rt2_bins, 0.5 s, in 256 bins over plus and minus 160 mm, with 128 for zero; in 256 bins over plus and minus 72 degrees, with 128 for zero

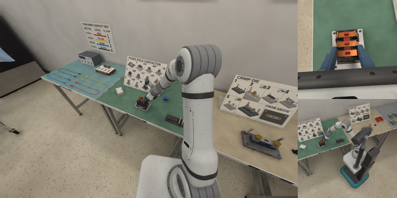R 558 280 102, 17 58 -79, 96 -28 0, 44. Base. Head 9 46. Camera 3 162 687, 69 10 -72, 15 -99 0

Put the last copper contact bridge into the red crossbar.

0 128 128 119 128 128 128 172 128 128 128 128 128
